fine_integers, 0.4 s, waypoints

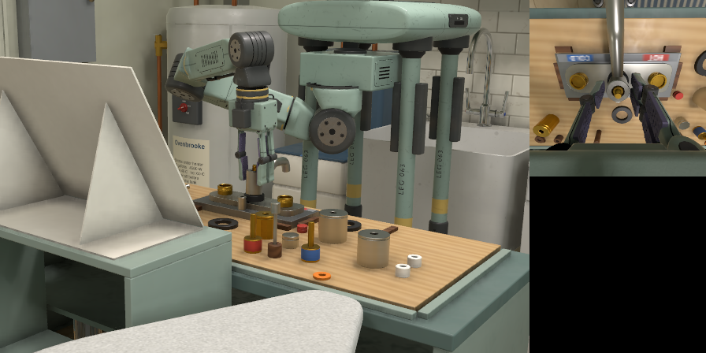R 576 30 96, -6 0 -100, 1 100 0, 42. Camera 1732 893 412, -79 -57 -22, -59 81 2
57646,2980,9575,-136,-30772,16,4213

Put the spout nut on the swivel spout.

58491,4205,15413,-5,-31042,8,4609
